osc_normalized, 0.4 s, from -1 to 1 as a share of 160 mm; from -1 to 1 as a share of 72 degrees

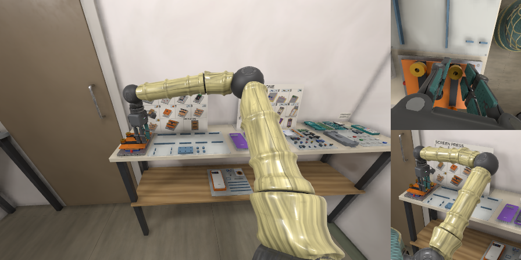R 772 -159 63, -1 0 -100, -73 68 0, 32. Base. Head -35 28. Camera 125 -52 433, 72 -50 -48, -57 -82 0

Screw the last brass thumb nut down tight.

[0.000, -0.002, -0.003, 0.001, 0.000, -0.032, 0.70, 0.000, 0.000, 0.000, 0.000, 0.000]
